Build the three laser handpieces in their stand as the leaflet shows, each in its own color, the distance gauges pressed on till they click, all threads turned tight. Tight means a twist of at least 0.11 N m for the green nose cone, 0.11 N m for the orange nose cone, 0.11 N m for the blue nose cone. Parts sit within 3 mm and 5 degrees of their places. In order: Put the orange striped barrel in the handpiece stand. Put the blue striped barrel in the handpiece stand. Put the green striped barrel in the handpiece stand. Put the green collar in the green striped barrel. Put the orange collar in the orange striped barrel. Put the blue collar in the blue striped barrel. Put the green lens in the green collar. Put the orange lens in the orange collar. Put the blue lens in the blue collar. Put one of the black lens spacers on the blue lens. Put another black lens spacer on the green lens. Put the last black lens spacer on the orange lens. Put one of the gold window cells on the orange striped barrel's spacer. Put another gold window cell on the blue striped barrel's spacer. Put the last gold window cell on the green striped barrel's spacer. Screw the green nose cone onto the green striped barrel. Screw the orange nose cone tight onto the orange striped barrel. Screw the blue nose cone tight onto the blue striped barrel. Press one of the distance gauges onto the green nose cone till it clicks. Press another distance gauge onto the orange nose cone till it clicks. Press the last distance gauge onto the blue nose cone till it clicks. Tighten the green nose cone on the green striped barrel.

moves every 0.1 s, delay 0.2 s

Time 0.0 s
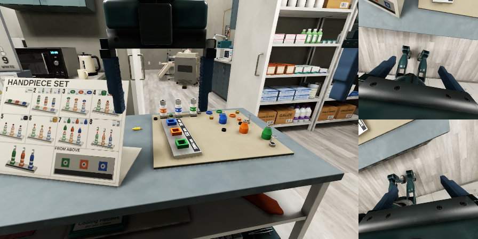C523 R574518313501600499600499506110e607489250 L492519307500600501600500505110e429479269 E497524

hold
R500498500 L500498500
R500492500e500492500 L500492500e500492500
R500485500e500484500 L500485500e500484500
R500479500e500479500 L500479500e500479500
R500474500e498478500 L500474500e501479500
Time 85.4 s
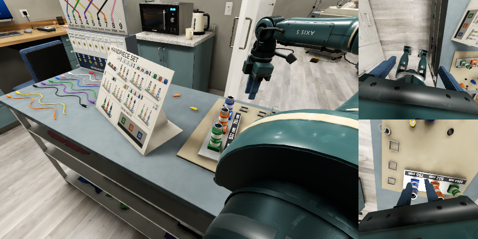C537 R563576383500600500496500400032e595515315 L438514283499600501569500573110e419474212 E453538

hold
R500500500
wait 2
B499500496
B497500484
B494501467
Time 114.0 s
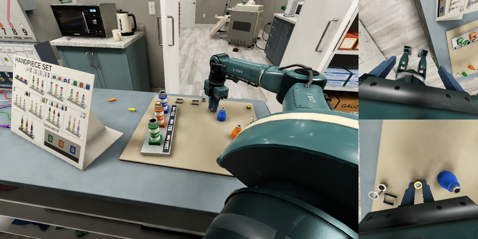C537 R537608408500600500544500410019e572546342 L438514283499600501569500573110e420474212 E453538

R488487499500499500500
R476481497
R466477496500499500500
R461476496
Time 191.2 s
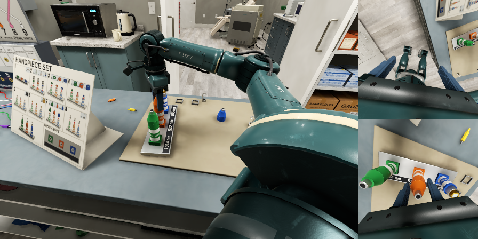C537 R479583379500600500461500592044e547541351 L438514283499600501569500573110e419474212 E453538

R517470504500489500500
R530484507500484500500
R540500509500482500500
R542510509500482500500
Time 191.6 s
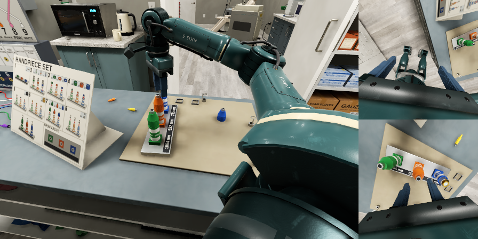C537 R483571380500600500452500588044e549536351 L438514283499600501569500573110e420474212 E453538

R542514509500482500500
R542514510500482500503
R542515510500482500500
R543515509500481499500
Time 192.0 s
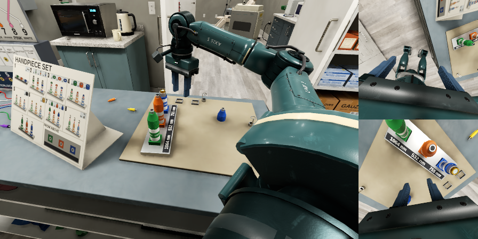C537 R503574384500600500428500569044e563538346 L438514283499600501569500573110e419474212 E453538

R542514509501482499500
R542514509501482500500
R542515509500482500500
R542515510500482500500
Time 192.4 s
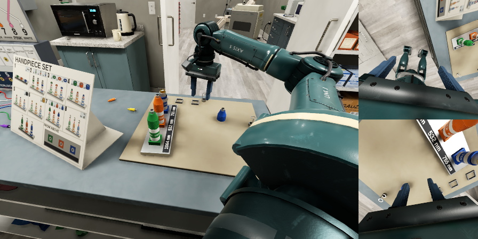C537 R519579388500600500413500550047e575539340 L438514283499600501569500573110e419474212 E453538

R541516509500482500500
R536517508500484500500
R525516505500489499500
R513513503501494499500
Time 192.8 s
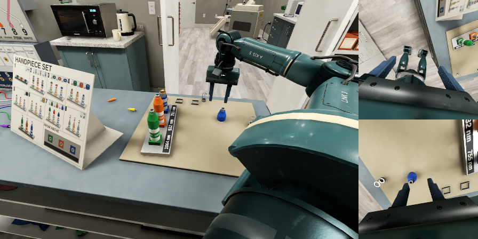C537 R539587392500600500402500521047e584539334 L438514283499600501569500573110e419474212 E453538

R505508501
hold
hold
hold
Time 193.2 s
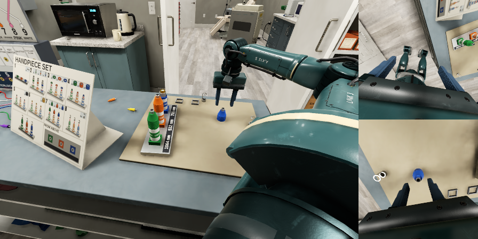C537 R545592393500600500401500513047e587539331 L438514283499600501569500573110e419474212 E453538

R499507499
R498517497
R499529498
R500536499
R500530500
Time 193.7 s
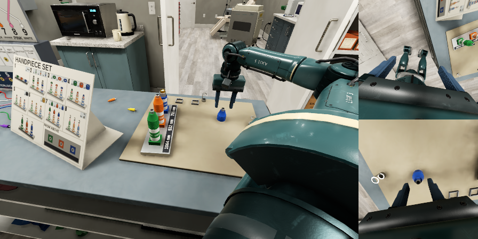C537 R544595393500600500401500513047e587539331 L438514283499600501569500573110e419474212 E453538

R500519500500500500477
R500508500
R500502500
hold
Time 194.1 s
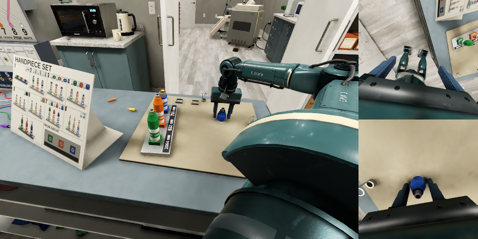C537 R544608392500600500401500513046e586540332 L438514283499600501569500573110e419474212 E453538

hold
hold
R499499500500499500500
R496495501500495500500
R492489501500489500500
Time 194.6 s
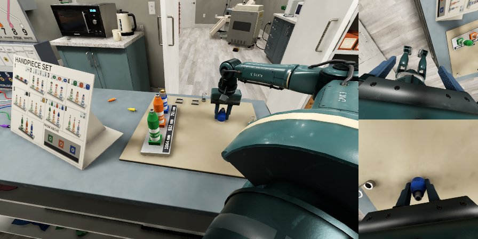C537 R544608392500600500401500513035e586540332 L438514283499600501569500573110e419474212 E453538

R485485502500475500500
R478483503500462500500
R474483504500455500500
R474484504500455500500
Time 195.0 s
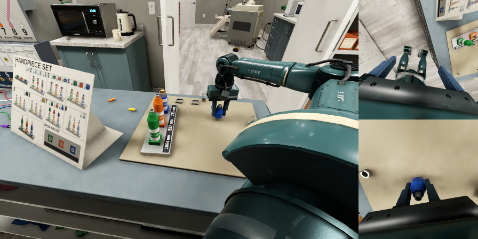C537 R539603393500600500401500485035e585540333 L438514283499600501569500573110e419474212 E453538

R473484504500455500500
R473484504500455500500e483499513
R473485504500455500500e482496512 Le499498500
R474485504500455500500
